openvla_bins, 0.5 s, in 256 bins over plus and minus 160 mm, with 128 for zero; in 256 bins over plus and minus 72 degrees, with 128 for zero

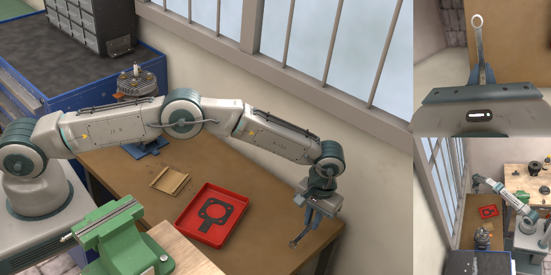R 277 225 1147, -2 78 63, -74 -43 52, 13. Base. Camera 943, 2 -79 -61

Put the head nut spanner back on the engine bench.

133 152 154 128 128 128 0 128 128 128
